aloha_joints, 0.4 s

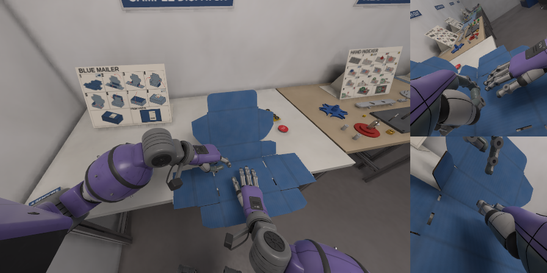R joints 34 45 -77 131 -32 -77 82, 340 -80 853, 34 3 -94, 94 9 34, 29, tips 55 104 74, 27 143 97, 4 153 102, -18 144 97. L joints 35 38 -35 135 43 -73 6, 366 47 959, 8 -11 -99, -61 78 -14, 0, tips 33 -78 95, 29 -110 121, 5 -40 64, -10 -37 58. Torso joints 489. Base. Head 12 47. Camera 134 19 1381, 66 14 -73, 21 -98 0
[0.614, 0.664, -0.609, 2.354, 0.752, -1.270, 0.098, 0.00, 0.033, -0.078, 0.095, 0.029, -0.110, 0.121, 0.005, -0.040, 0.064, -0.010, -0.037, 0.058, 0.593, 0.784, -1.351, 2.286, -0.551, -1.344, 1.430, 0.30, 0.055, 0.104, 0.074, 0.027, 0.143, 0.097, 0.004, 0.153, 0.102, -0.018, 0.144, 0.097, 0.489, 0.000, 0.000, 0.000, 0.211, 0.822]

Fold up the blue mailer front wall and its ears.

[0.615, 0.662, -0.611, 2.352, 0.750, -1.271, 0.098, 0.00, 0.033, -0.078, 0.095, 0.028, -0.111, 0.121, 0.005, -0.040, 0.064, -0.009, -0.037, 0.058, 0.593, 0.786, -1.350, 2.285, -0.551, -1.341, 1.432, 0.30, 0.056, 0.104, 0.074, 0.027, 0.143, 0.097, 0.004, 0.154, 0.102, -0.018, 0.144, 0.097, 0.489, -0.029, -0.041, 0.026, 0.210, 0.822]
